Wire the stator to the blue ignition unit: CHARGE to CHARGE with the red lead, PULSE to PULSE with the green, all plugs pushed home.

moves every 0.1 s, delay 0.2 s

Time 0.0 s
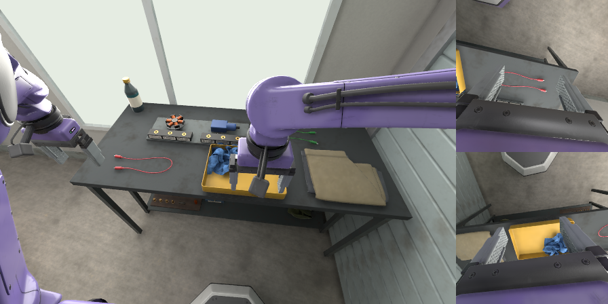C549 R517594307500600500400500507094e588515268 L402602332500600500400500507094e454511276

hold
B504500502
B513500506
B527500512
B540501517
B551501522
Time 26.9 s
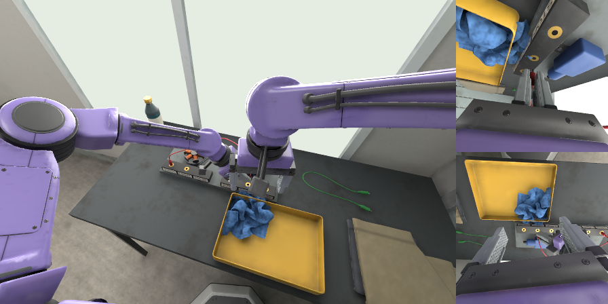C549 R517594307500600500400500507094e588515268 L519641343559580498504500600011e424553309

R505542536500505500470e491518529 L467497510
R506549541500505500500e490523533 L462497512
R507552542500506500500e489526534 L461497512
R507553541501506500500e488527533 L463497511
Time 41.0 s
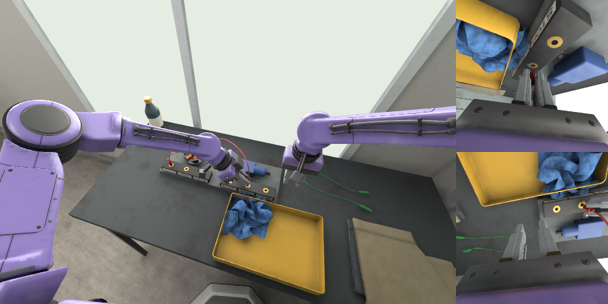C549 R551627330500600500404500529026e599529277 L518646342560580497504500600011e424556310

L500506500
hold
L500505500500500501500
hold
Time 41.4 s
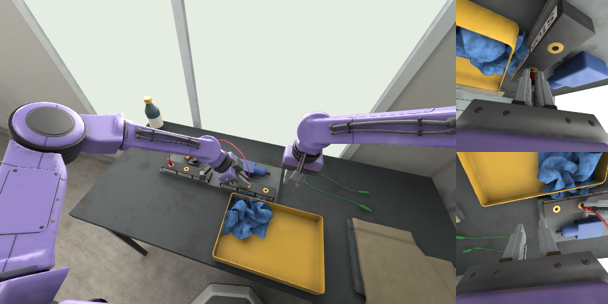C549 R551626331500600500404500529026e599529277 L518647343560580498503500600011e424556311

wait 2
L500507500
L500509500
L500512500
L500514500
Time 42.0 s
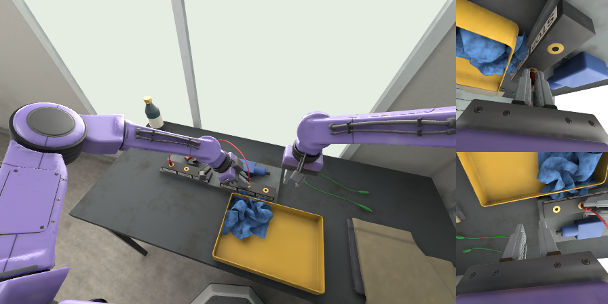C549 R551627331500600500404500529026e599529277 L518648343560580498503500600011e424557311

L500516500
L500517500
L500517500
hold
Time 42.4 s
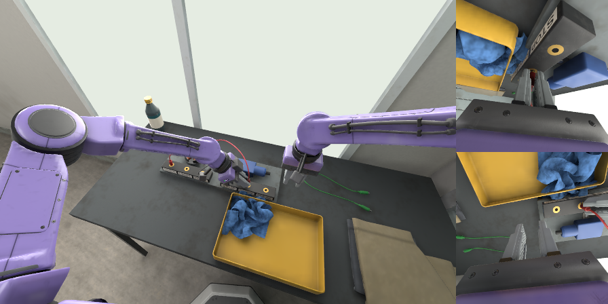C549 R551626331500600500404500529026e599529278 L519648343561579499503499600011e424558312

hold
hold
hold
hold
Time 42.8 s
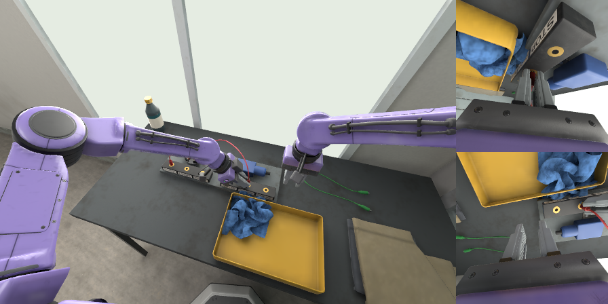C549 R551626331500600500404500529026e599529278 L518649343562579499503499600011e424559312

L500517500
L500519500
L500521500
L500522500
hold
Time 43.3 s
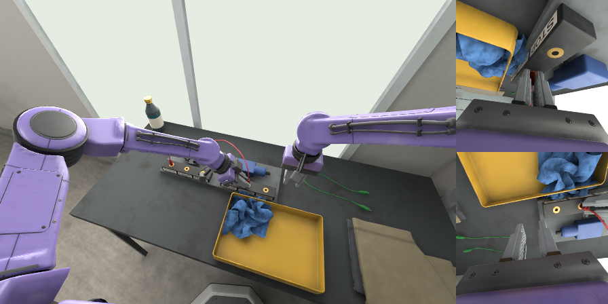C549 R551626331500600500404500529026e599529278 L519649344562578499503499600011e424559312

hold
hold
L500510500
L501501500
L501499500
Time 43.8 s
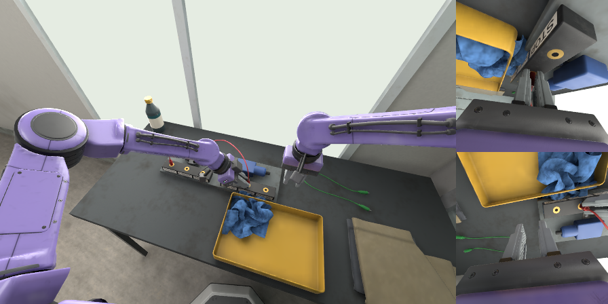C549 R551626331500600500404500529026e599529278 L519649344563578499503499600011e424560312

hold
hold
hold
hold
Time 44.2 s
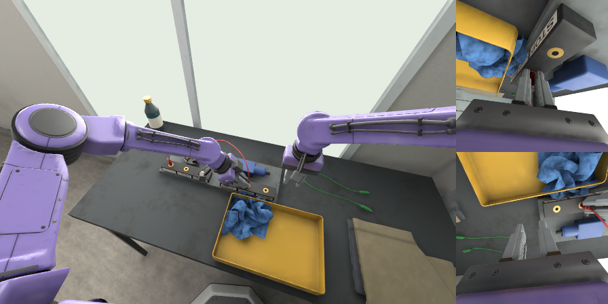C549 R551626330500600500404500529026e599529277 L518649342560580498503500600011e425557310

hold
L500505500
L500509500
L500506500
L500502500
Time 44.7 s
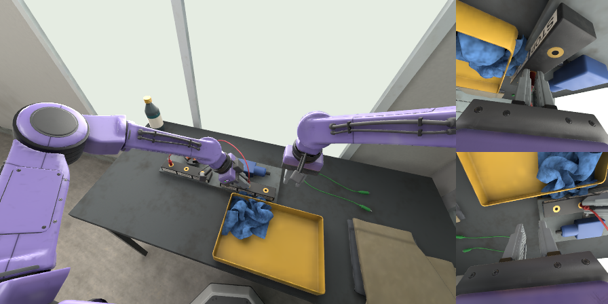C549 R551626330500600500404500529026e599529277 L518649342560580498503500600011e425557311

L500501500
L500501500500500501517
hold
hold
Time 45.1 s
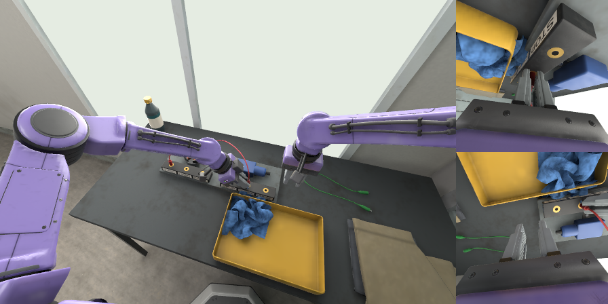C549 R551627330500600500404500529026e599529277 L518649343560580498503500600011e425557311

hold
hold
hold
R508502499495493501503 L496497500
R517505498491487502500 L492493500
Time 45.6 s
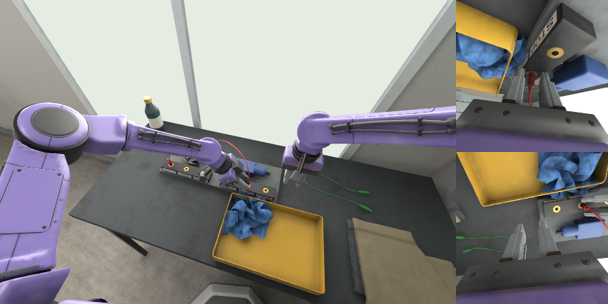C549 R551626330500600500404500529026e599529277 L518649342560580498503500600028e425557311

R529508498487482503500e520524504 L486487501
R537510498485480503500e521526504 L482483501499499500500
R543511497485479502500e518525504 L480481504499493502500
R545511497485479500500e512522506 L479480508499486505500
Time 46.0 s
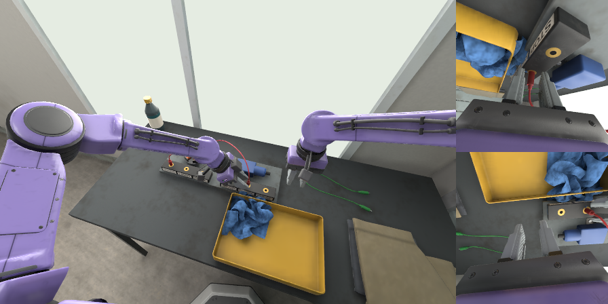C549 R555628330499600492402500519029e602532277 L516647342560580498503500600028e423555310

R546511497485479499500 L480479511500480507500
R547511497485479498500 L482479514499478507500
R547511497485479498500 L483479516499477507500
R547511498485479497500 L484479519498476507500
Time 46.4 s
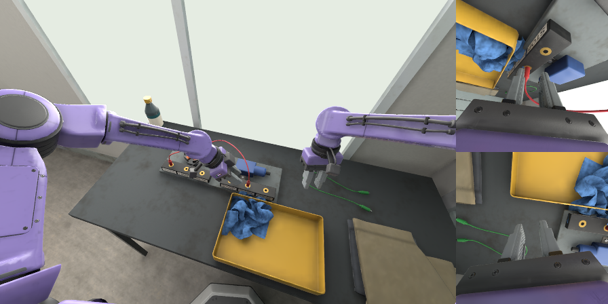C549 R569631329501597475400500495029e607540279 L510641345556583505491500600028e421546306

R547511499485479496500e497516512 L485479520498476507500
R548511499485479494500e496516512 L487479522497476507500
R548511499486479493500e496516512 L489479522497476507500e529475485
R548511499487479493500e495514511 L490480522497476507500
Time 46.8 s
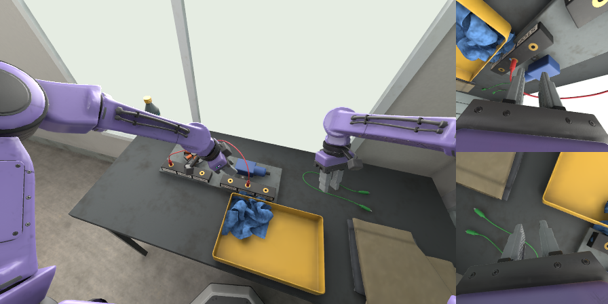C549 R584635329511591461404499472029e607545282 L504634350547587517466501594028e428533301

R548511499487479492500e496515510 L491481521496476507500
R547512499487479492500e496516510 L492483520496477506500
R546516499488479491500e497519510 L494487516495477506500
R544519499488479490500 L495491511495478505500
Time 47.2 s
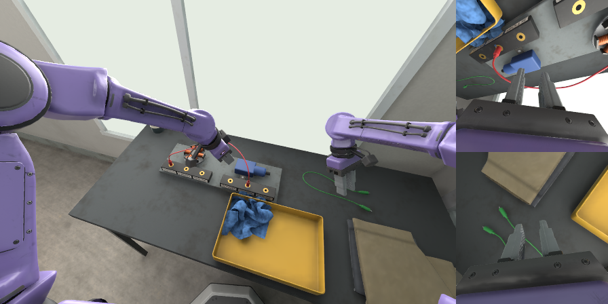C549 R600638328527583451413500450029e606550286 L501628357535591524442500581028e438525296

R539522498489479489500 L497494507497484504500
R532523497490479489500
R522521498491478488500 L499499501
R514516498492479488500 L499500500500499500500
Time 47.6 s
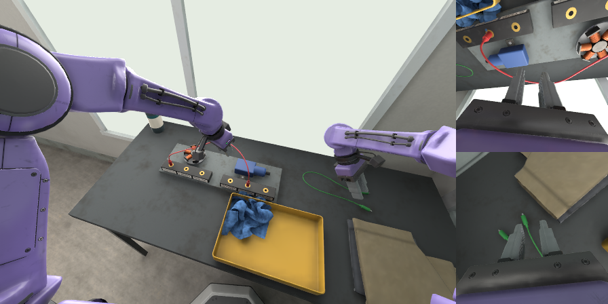C549 R615645328550571449429499430029e604557290 L499624362522594526423500564028e448522292

R507510499494485491500
hold
hold
hold
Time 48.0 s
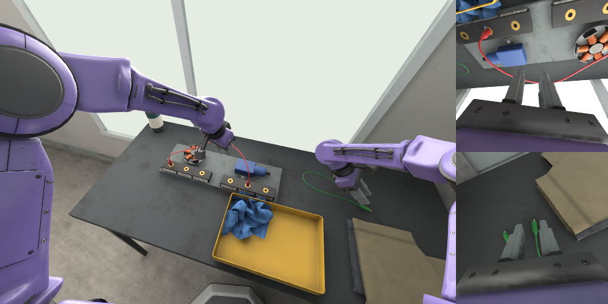C549 R620650327566560455444500417029e602560292 L499624362521594527422500563028e448522292

hold
hold
R505506496500501500500e506506497
R510513491500502500500
R512521489500504500500
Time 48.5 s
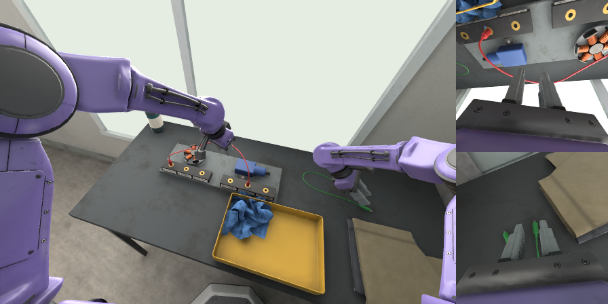C549 R621650327568559456446500416029e601561292 L499624362521594527422500563028e448522292

R510523491500504500500
R506521494
R503516497
R501509499
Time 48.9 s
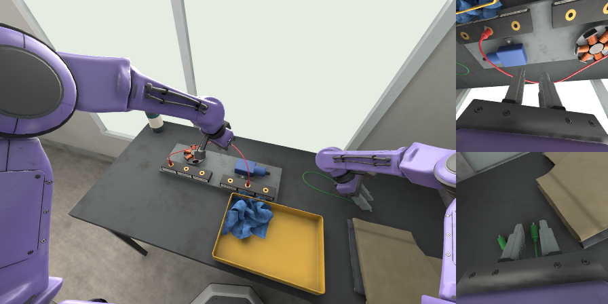C549 R624656324567559454443500418029e603565292 L499624362521594527422500563028e448522292

R500505499
hold
hold
R500503500501501501471
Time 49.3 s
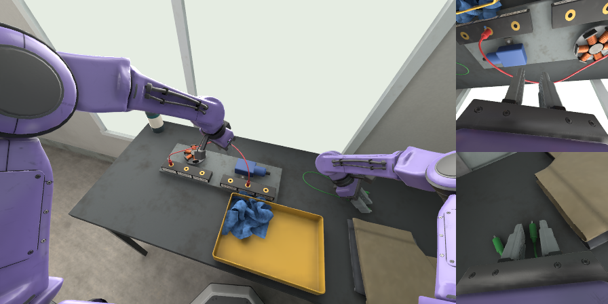C549 R625659324567558453443500418029e603567293 L499624362522594527422500563028e449522292

hold
hold
hold
hold
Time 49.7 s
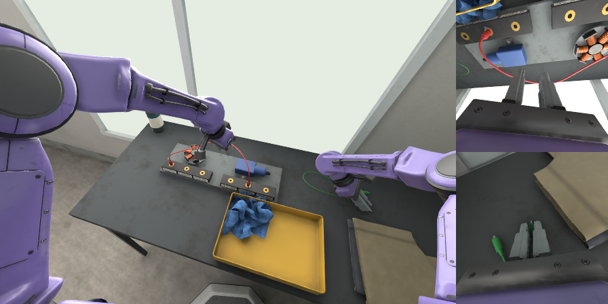C549 R625659324566559453442500418011e603567293 L499624362522594527422500563028e449522293

hold
R498493501
R495482502501500501500
R486469504505500507500e512474488
R477460506509502513500e519467479
R467459511512503518500e522467474
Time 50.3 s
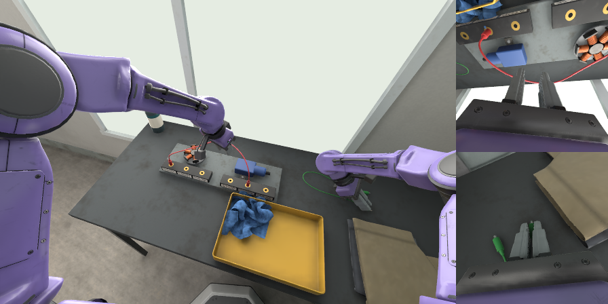C549 R624657324566559454442500418010e603565292 L499624362521594527422500563028e448522292

R461463515514504520500e518473477
R456469520514504520500e512479482
R451475523515504520500e509485486
R448480525515503520500e506490490
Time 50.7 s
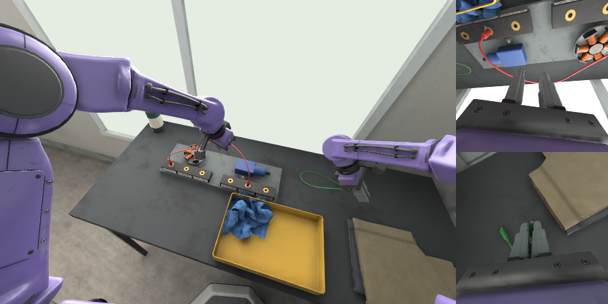C549 R613644328551577461440500420010e610553284 L499624362522594527422500563028e448522292

R445483524516503520500e506494491
R443486522516503520500e506496492
R441489518516504520500e507498492
R439492514517504520500e508500492
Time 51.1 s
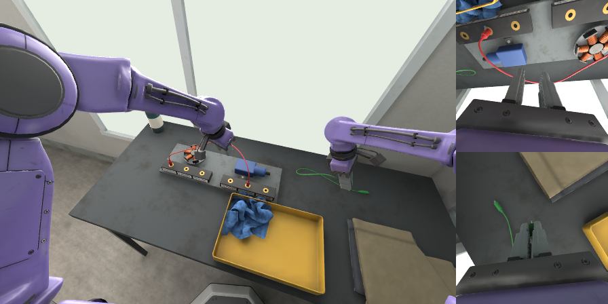C549 R599638334534590472437500422010e611551281 L499624362522594527422500563028e448522292

R438495510517504520500e509502491
R438497506517503520500e511505490
R438499502517503520500e510505491
R438501499517503519500e511507491
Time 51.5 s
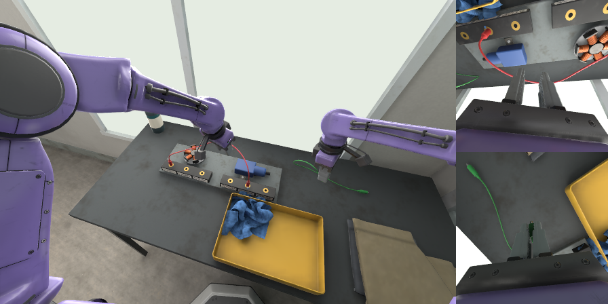C549 R579635340513599489434500425010e613550279 L499624362522594527422500563028e448522292

R438503497518504519500
R438505495518504519500
R440508493518503519500
R446512491518503519500e507514497
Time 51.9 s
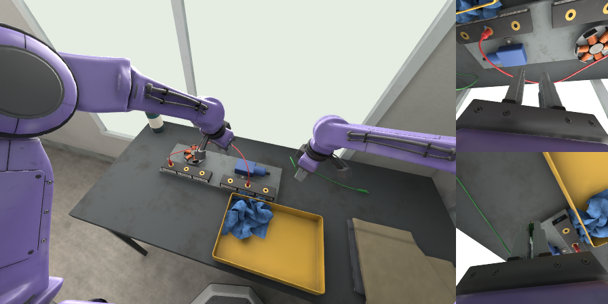C549 R560635340492599508431501427010e616552276 L499624362522594527422500563028e448522292

R454516490518503519500e510519495
R467517491518503519500e515525490
R479515492518503518500
R489510494513502513500
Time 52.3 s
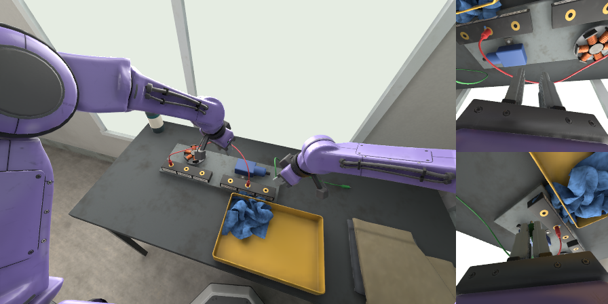C549 R542638338474592528428501431010e618555276 L499624362522594527422500563028e448522292

hold
R498502498503500503500
hold
hold
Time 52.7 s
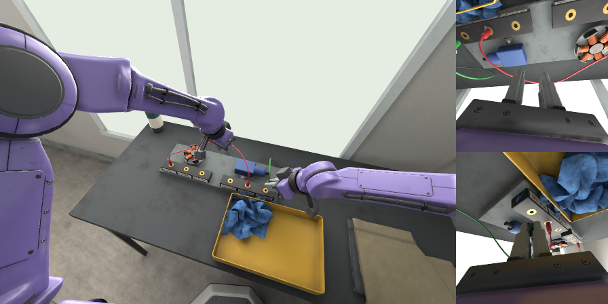C549 R536642336461581543426500433010e622562272 L499624362521594527422500563028e448522292

hold
R500506501
R499511502
R498514502
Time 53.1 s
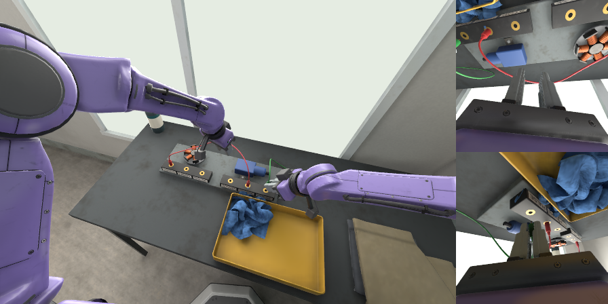C549 R536642336460581544426500432010e623563271 L499624362522594527422500563028e448522292

R499513501
R499511500
R500509500
R500509499
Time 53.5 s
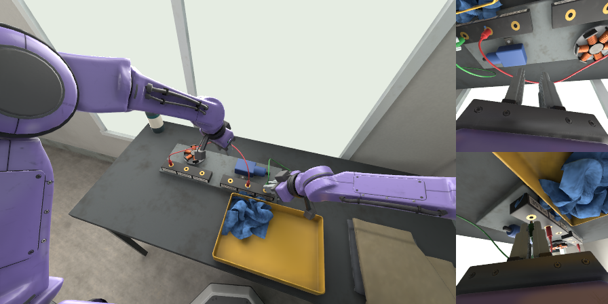C549 R536646337460581544426500432010e622565273 L499624362522594527422500563028e448522292

R500510499
R500513500
R500515500
R500515501
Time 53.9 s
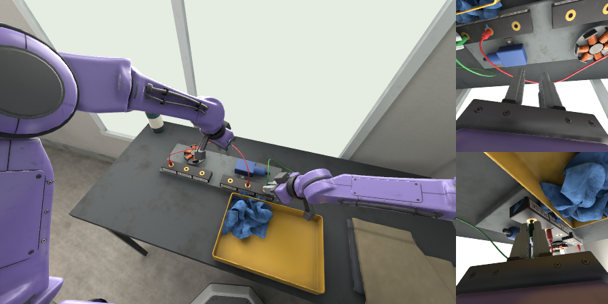C549 R536648337460580545426501432011e622566274 L499624362522594527422500563028e448522293

R501515501
hold
hold
hold
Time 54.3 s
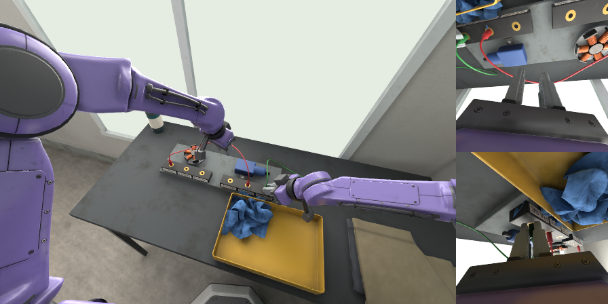C549 R536649338459579545426501432010e622567275 L499624362522594527422500563028e448522293

R500506501
R500501501
R500499501
hold
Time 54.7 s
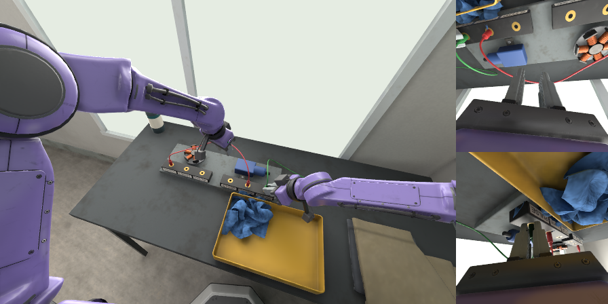C549 R536649337459580545426500432010e622567274 L499624362522594527422500563028e448522293

hold
hold
hold
hold
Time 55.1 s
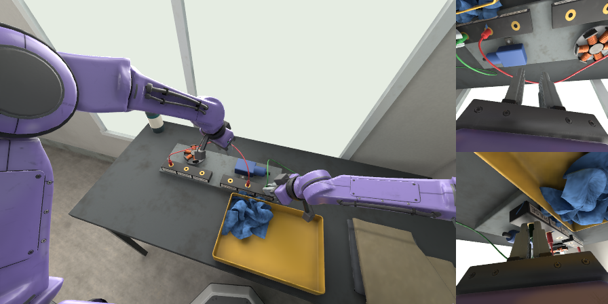C549 R536649336460581543426500432010e622566274 L499624362522594527422500563028e448522292

R500506501
R500510501
R500507501
R500503501
R500502501
R500502501498500499518
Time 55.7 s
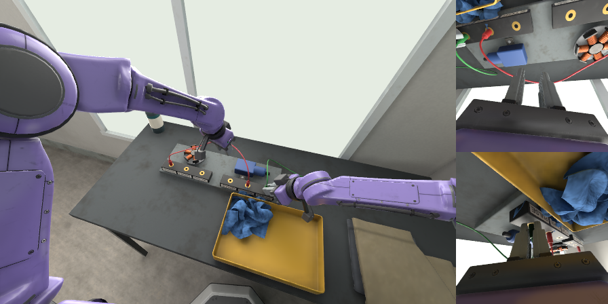C549 R536649337460580545426501432010e622567275 L499624362522594527422500563028e448522293

hold
hold
R500500500500500500500
hold
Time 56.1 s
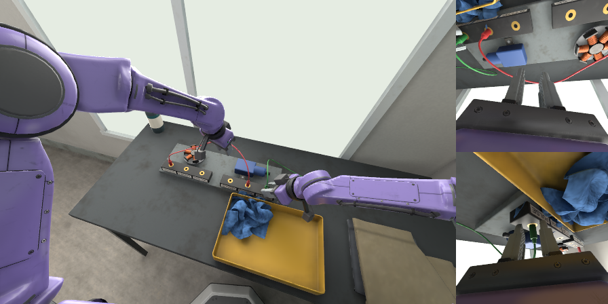C549 R536649337460581543426500432028e621566274 L499624362521594527422500563028e448522292

hold
hold
R503496496 L489500501
R507491492 L476500501
R513485488 L459500503
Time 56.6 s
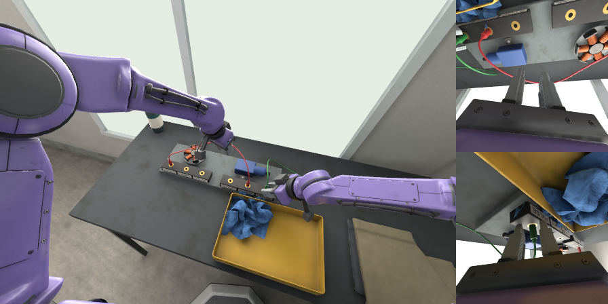C549 R536649336460581543426500432028e622566274 L499624362521594527422500563028e448522292

R517480485499500499500 L448500503
R522480484495497495500e512489475 L441500504
R525480485491493490500e507484481 L439500504
R529482488487490486500 L438500504
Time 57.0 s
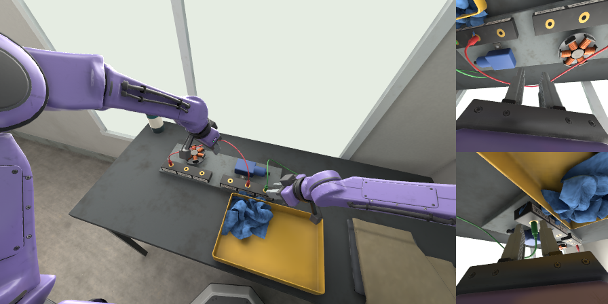C549 R540645333460581543426500432028e625564269 L486624363522594527422500563028e441521292

R531484490485488485500 L437500504
R533486494485488484500 L438500504
R535487498485488483500 L438500504
R537488501486488482500 L442501503
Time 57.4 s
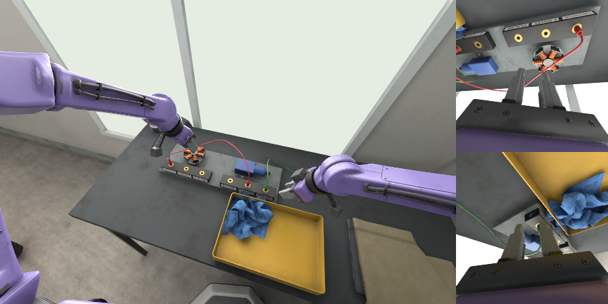C549 R551638329470592526435501424028e627558263 L464624365522594527422500563028e423521289

R538490504487488482500 L447501503
R538493506487488482500e488487515 L458501502
R539495507488489481500 L469500502
R540497507489489481500 L482500501
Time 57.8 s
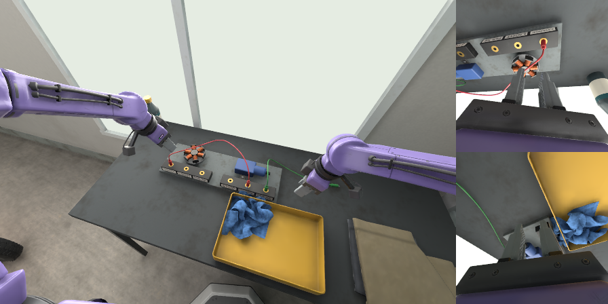C549 R561635329484598511444501417028e625553265 L448624365522594527422500563028e414523287

R540499507490489480500 L491500501
R540501508490489480500
R538503508491489481500
R527503506494492486500
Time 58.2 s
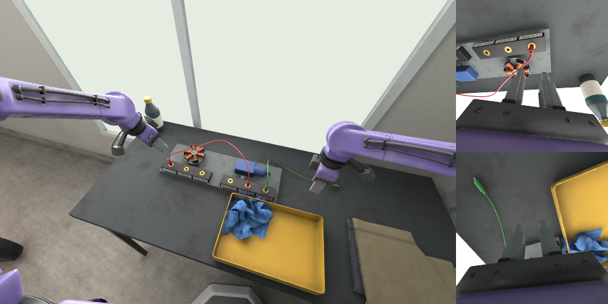C549 R574635331504600498455500411028e620550270 L442624366522594527422500563028e409525285

R515502503
hold
R502500500
hold
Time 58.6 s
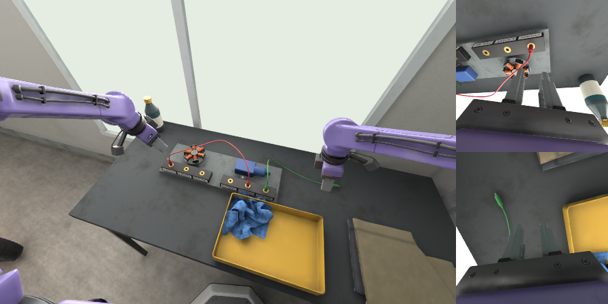C549 R583636333519598492463500407028e616547274 L442624366522594527422500563028e409525285

hold
R505502505497498493500e491501511
R510505510495496487500
R515508518493494482500
R518511523493494480500
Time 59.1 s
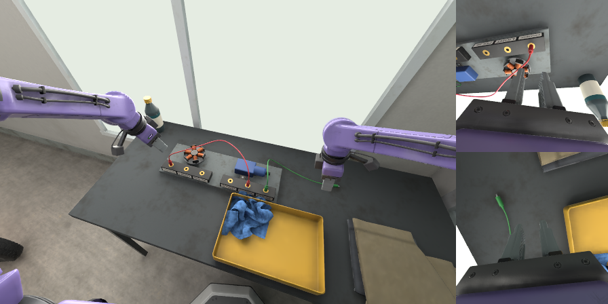C549 R583636334521597492463500407028e615547275 L442624366522594527422500563028e409525286

R520513526493494479500
R521515525494494479500
R522518523495493479500
R521521520495493479500
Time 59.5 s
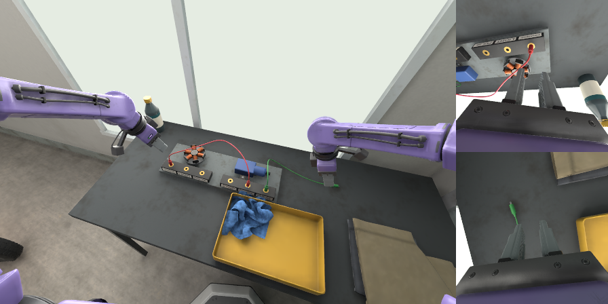C549 R589639340541590486469500405028e605548286 L442624366522594527422500563028e409524285

R520522515495493479500e470525524
R517522509495493479500
R514518505496493479500
R511512502497494480500
